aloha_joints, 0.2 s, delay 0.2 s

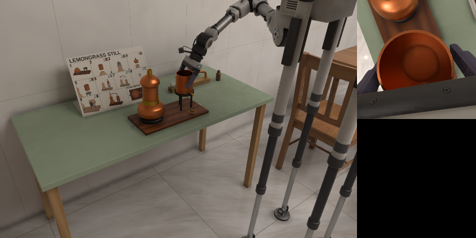R joints 31 104 -110 128 73 -38 -151, 596 283 888, 12 49 -87, 97 -25 0, 110. Torso joints 676. Base. Camera -444 1181 1493, 66 -55 -52, -64 -77 1
[0.547, 1.810, -1.926, 2.235, 1.279, -0.662, -2.638, 1.00, 0.676, 0.000, 0.000, 0.000]

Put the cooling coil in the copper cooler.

[0.575, 1.843, -1.891, 2.258, 1.331, -0.665, -2.660, 1.00, 0.677, 0.000, 0.000, 0.000]
